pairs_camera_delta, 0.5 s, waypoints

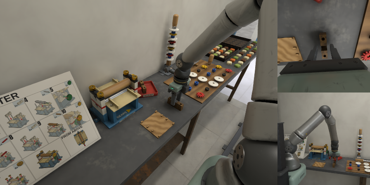R 191 42 809, -3 79 62, 72 -42 56, 39. Base. Camera 569, 2 -78 -62

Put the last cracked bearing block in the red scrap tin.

position x=+0 y=+13 z=+11 rotation rx=+0.1 ry=+0.0 rz=+0.0 | base forward=+0 left=+0 turn_left=+0.0
